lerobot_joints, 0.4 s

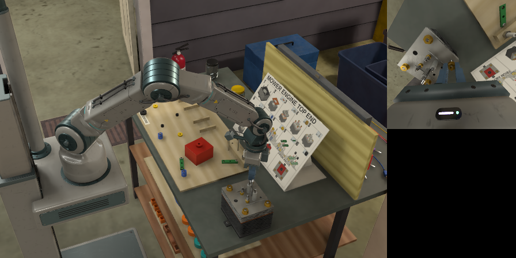R joints 45 45 31 93 -28 50 -145, 571 -221 855, 0 0 -100, 61 79 0, 16. Torso joints 479. Base. Camera -26 -1170 1926, 29 73 -62, 93 -38 0
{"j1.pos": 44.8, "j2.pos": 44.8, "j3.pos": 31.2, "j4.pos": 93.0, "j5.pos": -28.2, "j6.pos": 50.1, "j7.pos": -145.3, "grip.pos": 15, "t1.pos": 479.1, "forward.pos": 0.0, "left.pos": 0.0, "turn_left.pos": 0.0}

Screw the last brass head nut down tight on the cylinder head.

{"j1.pos": 44.6, "j2.pos": 45.0, "j3.pos": 31.0, "j4.pos": 93.1, "j5.pos": -28.3, "j6.pos": 49.7, "j7.pos": -145.1, "grip.pos": 0, "t1.pos": 479.1, "forward.pos": 0.0, "left.pos": 0.0, "turn_left.pos": 0.0}
